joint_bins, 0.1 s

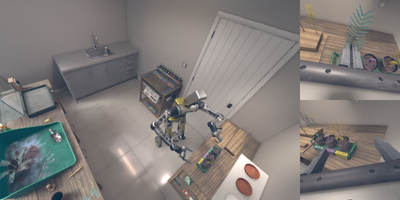R joints 101 66 -113 97 -3 20 -89, 568 -210 187, 61 75 -26, 77 -63 0, 110. L joints 69 47 -64 127 19 -100 -104, 520 219 208, 86 27 -44, 30 -95 0, 3. Torso joints 386. Base. Camera 805 -892 1475, -62 30 -73, 33 94 11

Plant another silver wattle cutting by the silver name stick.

128 128 128 128 128 128 128 255 127 127 126 121 125 134 128 14 128 128 128 128
